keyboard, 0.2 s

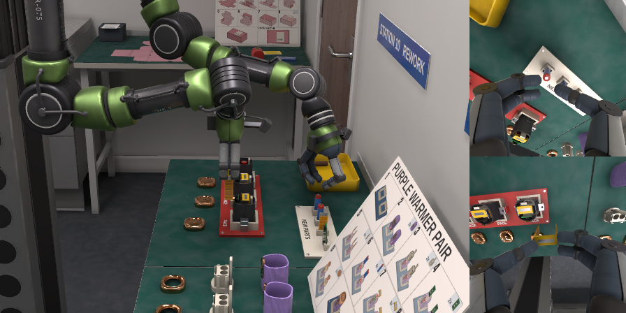R -4 551 1223, 0 100 4, 0 4 -100, 26, tips 0 -22 130, 12 21 131, -12 21 131. L 205 627 1326, -2 100 3, 58 4 -82, 18, tips 0 18 130, 12 -17 131, -12 -17 130. Base. Camera 706, 1 39 92, 100 -1 0

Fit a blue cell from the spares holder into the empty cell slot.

R> x15 L> a1 f13 w1 x1
